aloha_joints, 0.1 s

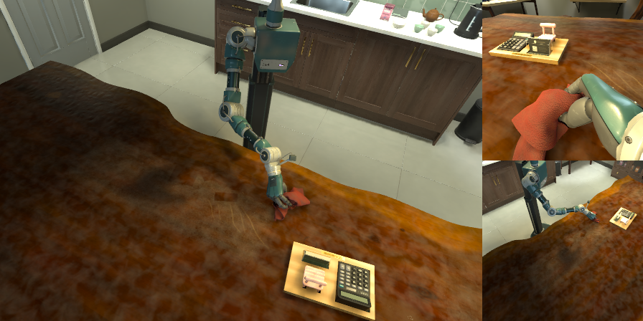R joints 36 5 -40 64 6 -42 76, 698 57 785, 24 55 -80, 92 -38 2, 8, tips 5 31 124, 25 50 126, 7 57 127, -10 43 56, -22 42 51. Torso joints 713. Base. Camera 1473 -247 1840, -70 8 -71, 4 100 7
[0.629, 0.095, -0.702, 1.114, 0.111, -0.730, 1.328, 0.08, 0.005, 0.031, 0.124, 0.025, 0.050, 0.126, 0.007, 0.057, 0.127, -0.010, 0.043, 0.056, -0.022, 0.042, 0.051, 0.713, 0.000, 0.000, 0.000]

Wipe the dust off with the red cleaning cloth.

[0.652, 0.074, -0.709, 1.065, 0.134, -0.707, 1.306, 0.00, 0.021, 0.082, 0.096, 0.016, 0.026, 0.113, 0.004, 0.031, 0.111, -0.010, 0.042, 0.056, -0.021, 0.041, 0.051, 0.713, 0.000, 0.000, 0.000]
